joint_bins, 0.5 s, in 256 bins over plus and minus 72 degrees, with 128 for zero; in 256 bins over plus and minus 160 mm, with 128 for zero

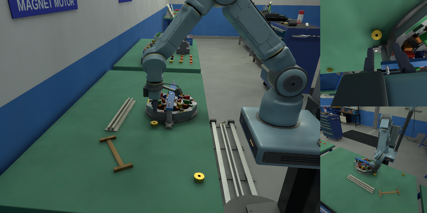R joints 0 37 11 106 -23 45 4, 556 72 81, -1 0 -100, 4 -100 0, 40. Torso joints 543. Base. Camera 450 920 498, 9 -90 -43, -99 -10 1

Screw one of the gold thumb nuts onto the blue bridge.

126 135 127 128 127 119 129 141 128 128 128 128
